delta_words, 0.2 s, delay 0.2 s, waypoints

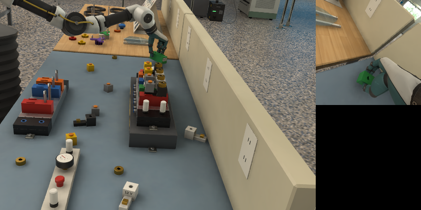R 40 517 1634, 0 100 -1, 77 0 64, 26, tips 14 25 124, 24 66 125, 7 67 125, -10 41 58, -21 40 53. Base. Camera 564, 4 44 90, 100 -10 0

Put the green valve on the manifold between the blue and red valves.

R left 3 up 32 near 13 cw 12 close 14t503529490i498485495m499487495r500500500l500501498 B500500500
